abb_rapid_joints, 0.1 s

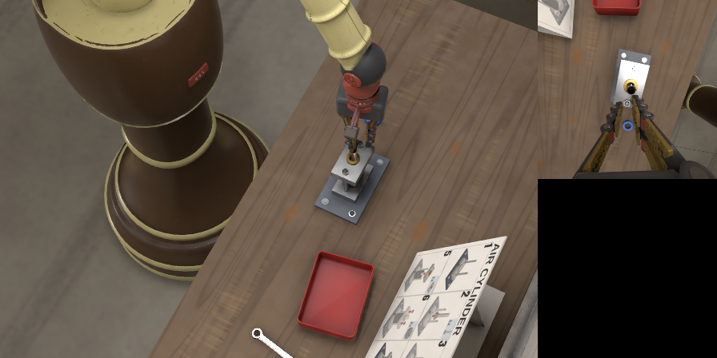R joints -9 27 35 90 0 29 -108, 583 91 142, 0 0 -100, -89 -45 0, 19. Torso joints 412. Camera 1104 -602 1767, -34 28 -90, 75 66 -8
MoveAbsJ [-9.2,26.8,34.5,89.6,0.1,28.6,-107.7], vmax, fine, tool0;
g_MoveTo 18.5;
Set_torso [412.0];

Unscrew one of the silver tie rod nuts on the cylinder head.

MoveAbsJ [-9.3,27.2,34.4,89.0,-0.2,29.0,-76.9], vmax, fine, tool0;
